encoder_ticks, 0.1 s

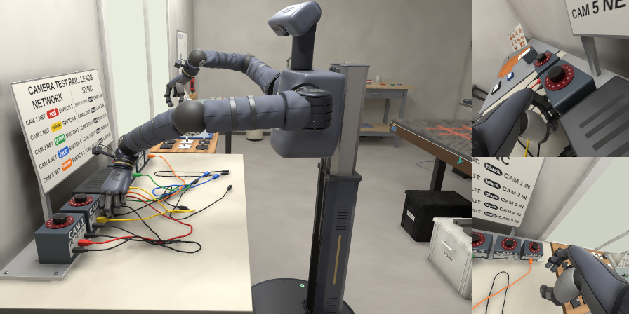R joints 134 70 -119 119 -108 86 -97, 497 -358 297, 4 5 -100, 82 -58 0, 33, tips 15 23 124, 24 71 125, 7 71 125, -10 40 66, -21 39 60. L joints 89 7 -119 57 -108 90 -44, 656 166 48, 8 6 -99, -17 -98 -7, 7, tips 16 -38 123, 23 -61 125, 6 -58 124, -10 -43 56, -22 -42 51. Torso joints 678. Base. Camera 352 1142 544, -8 -95 -31, -100 8 1
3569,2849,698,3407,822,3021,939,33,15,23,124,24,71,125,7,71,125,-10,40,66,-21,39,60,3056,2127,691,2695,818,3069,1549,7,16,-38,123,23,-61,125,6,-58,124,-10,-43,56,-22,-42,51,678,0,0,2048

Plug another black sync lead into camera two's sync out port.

3568,2846,697,3404,822,3020,938,34,15,22,124,23,71,125,7,71,125,-10,40,66,-21,39,59,3052,2121,691,2676,818,3064,1539,0,18,-61,112,21,-48,120,5,-46,117,-10,-42,56,-21,-41,51,678,0,0,2048
